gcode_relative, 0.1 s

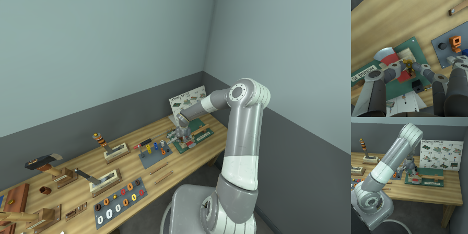R 525 161 101, 0 0 -100, -11 99 0, 15, tips 0 -21 175, 30 118 163, 0 17 176, -30 119 162. Base. Camera 19 165 917, 68 7 -73, 10 -99 0

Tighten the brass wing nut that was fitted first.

G91 G1 X0.0 Y0.0 Z0.0 A0.0 B0.0 C0.0 S22.9
M100 (thumb) 0.0 -1.2 0.1
